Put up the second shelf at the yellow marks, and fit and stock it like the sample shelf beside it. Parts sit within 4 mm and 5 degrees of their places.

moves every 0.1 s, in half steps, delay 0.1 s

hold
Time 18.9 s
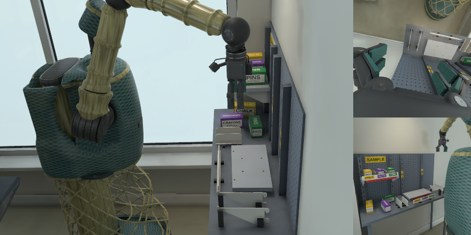C529 R535651547500600500520500598112e441571619

Re494496490
Re483490475
hold
Re490496487
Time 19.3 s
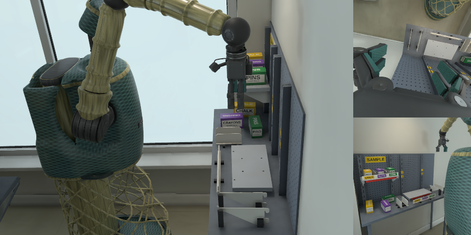C529 R534651547500600500520500598112e439570616

hold
hold
hold
hold
B495500500
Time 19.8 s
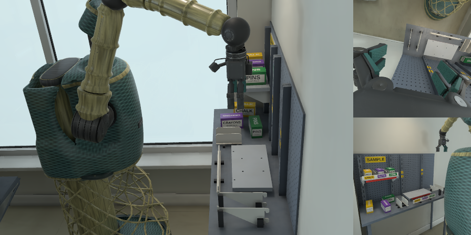C529 R535651547500600500520500598112e438570615

B482500500
B467500500
B455500500
B449500500
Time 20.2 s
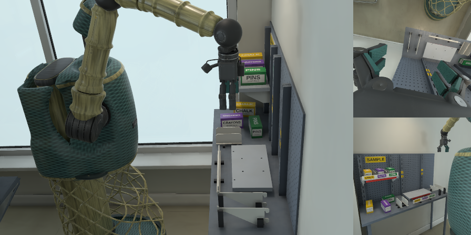C529 R522651549500600500520500598112e426570618

B451500500
B459500500
B473500500
B488500502
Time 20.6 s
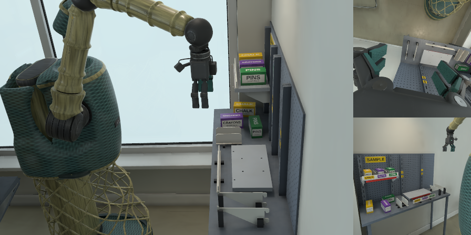C529 R504651553501600500520500598112e409570621

B494500509
B492500521
R498498504 B487500535
R495492508 B483499547
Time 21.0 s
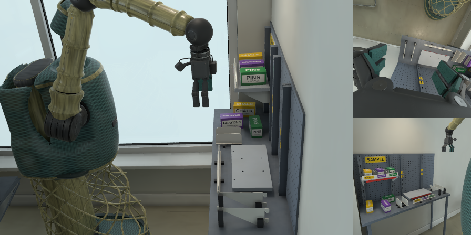C529 R508651562500600500514500599112e408570625

B479499557
B475498565
R500502500 B473498572
B472498574
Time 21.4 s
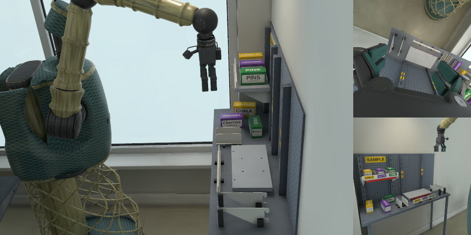C529 R515651595500600500495500600112e404570636

R499498503 B471498574
B471498574
B473498569
B475498563
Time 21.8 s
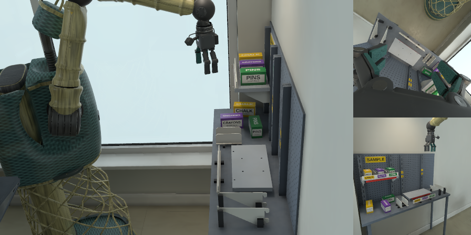C529 R514651632500600500474500596112e397570648

R499500498 B478499555
B483499542
B488499532
R501502497 B493499519
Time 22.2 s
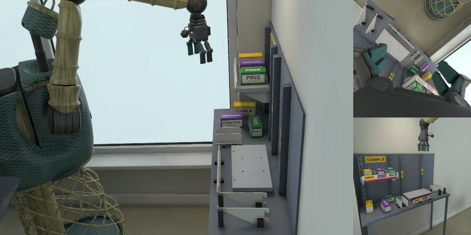C529 R509651654500600500461500592112e391570655

hold
R502500496
hold
R500500500
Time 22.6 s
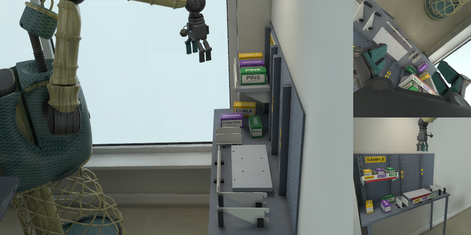C529 R509651655500600500460500591112e390570655

hold
hold
hold
R507510500503500498460
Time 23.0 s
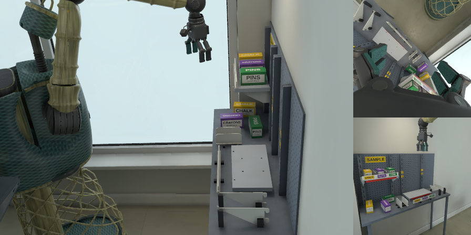C529 R508651655500600500460500591112e390570655

R516520500507500496460
R532540499513500495460
R547560500519500493460
R558578503524502490474
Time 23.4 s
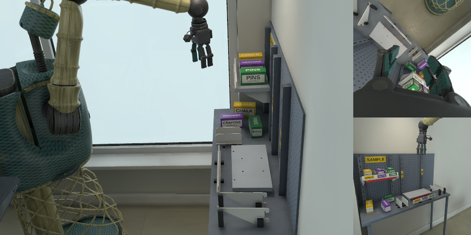C529 R515659656504600509459493591056e397570649

R565586503528504488500e568508438
R565590508531506486500e573510431
R563590509533508485500e575514418
R563592511535512484500e577518403
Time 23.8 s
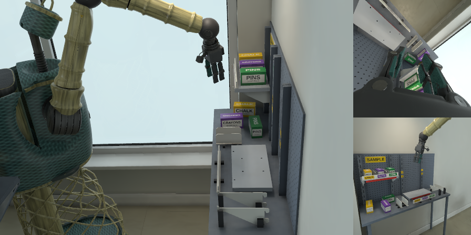C529 R529678657513595530462477589044e412572635

R560592511537518485500e581528389
R555586509538522486500e576534382
R549580508537522487500e571540385
R539568507534522487500e565544382
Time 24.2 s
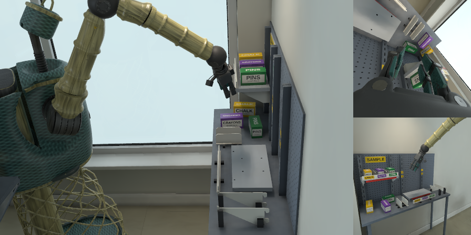C529 R541697659527582551471456585044e429579612

R531558505530524492500e555550377
R526552501528524493500e552560364
R522544498526522494500e548570362
R515538498524518497500e540574364
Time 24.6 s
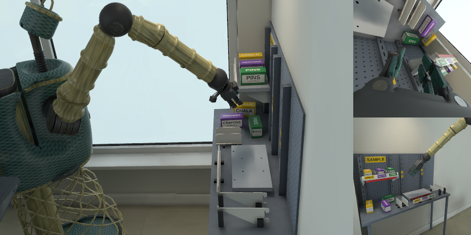C529 R547708660540568561482441579044e440591586

R511532498522518498500e533582368
R508528498521518499500e529594369
R507524496519518500500e524604369
R506522494520516502500e520614374
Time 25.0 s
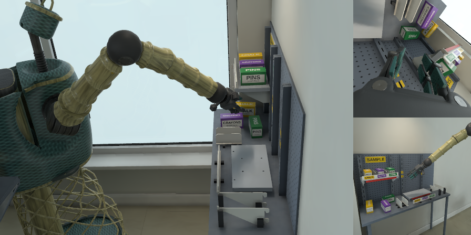C529 R549715659549559564492430571044e447610559

R501520495520516502500
R499518494521516504500
R498514492525518506500
R495514491528518509500
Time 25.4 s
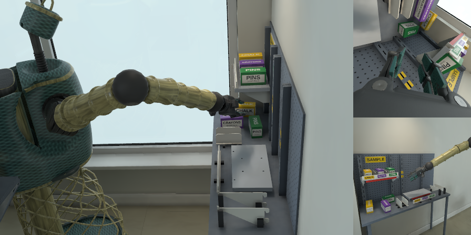C529 R549719658555551566503419559044e449637536

R495514487532520511500e490648413
R496510481537524515500e485640428
R497506476540528520500e479618441
R500502469539530523500
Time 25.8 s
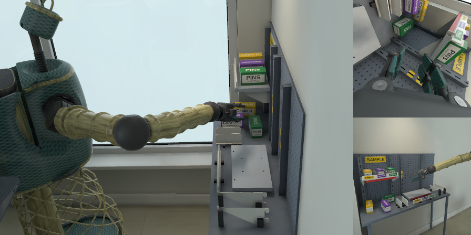C529 R549721653562540567522409534044e446665520

R504504463539530526500
R507508456537532527500
R509512453535534528500
R510514447534536529500
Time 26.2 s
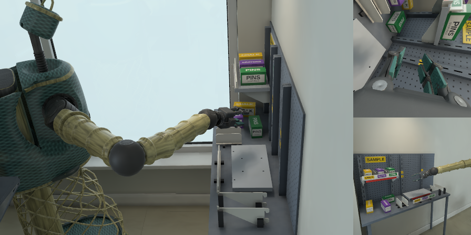C529 R551723644570535562545411500044e441680513

R511518440532538530500
R509520434530538531500
R509524429530540531500
R505528427530542531500
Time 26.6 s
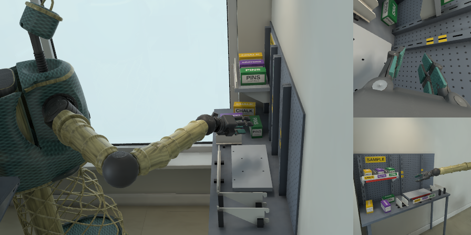C529 R553727629578539549559427465044e434686508

R501532423527542530500
R497532420526542531500
R491534419526544531500
R488536417525546530500
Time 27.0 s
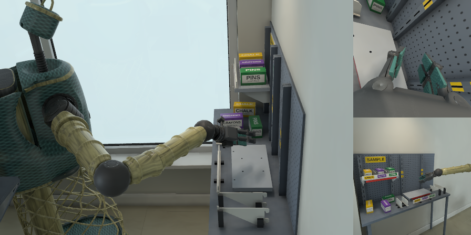C529 R553735612580549533557452434044e427690503

R481538414524546528500
R477538414523546531500
R469540413523548531500
R464540412520548530500
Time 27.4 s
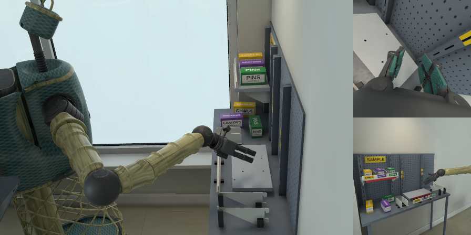C529 R548743593577562516537477410044e419695499

R457538412519548528500
R451536413517550529500
R450534420516546527500
R455528432513540522500
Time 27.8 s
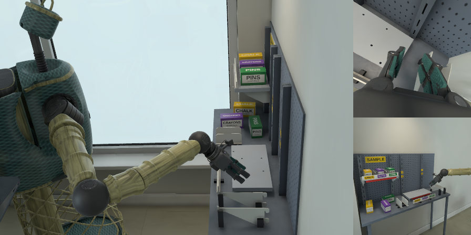C529 R538751574565576500506495400044e409701495

R465520449509532518500
R476512468505520513500
R488504484501510506500
R495500496
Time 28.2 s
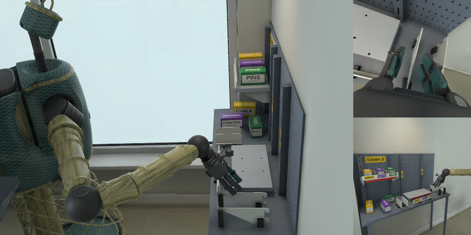C529 R532755566557582495490500401044e405704494

hold
R499498503500500500500
R499498503
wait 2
R502500499500500500486
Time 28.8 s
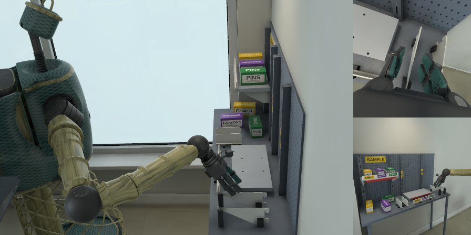C529 R532755566557582494490500401044e405704494

R504502495
R511512491498502501500
R519524493
R526536496499500498500
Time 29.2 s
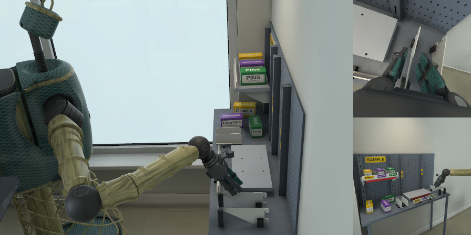C529 R534757565557582493489500401031e407703495

R527540498
R527540498
R524536497
R518526499
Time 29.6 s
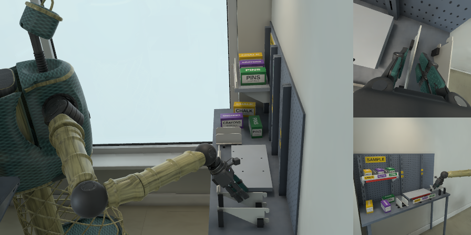C529 R540765564557582493489500401030e412700496

R512516500
hold
R501500502
hold
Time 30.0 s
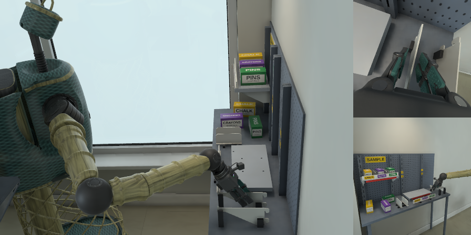C529 R543769563557582493489500401030e414699497

hold
hold
hold
R498496504
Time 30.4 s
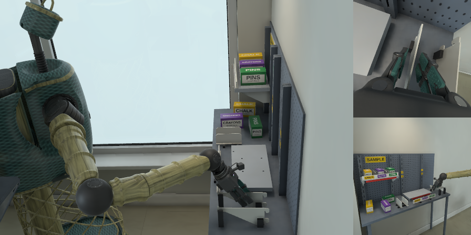C529 R543769563557582493489500401030e414699497

R496496505
hold
hold
hold
